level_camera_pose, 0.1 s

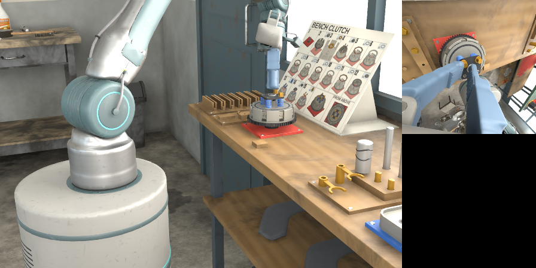R 193 321 1392, -5 91 -42, -10 -42 -90, 13. Base. Camera 437, -1 31 95, 100 3 0
R548580598495591458490458410013 B500500500

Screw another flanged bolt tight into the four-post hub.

R548582598499590457498457410013
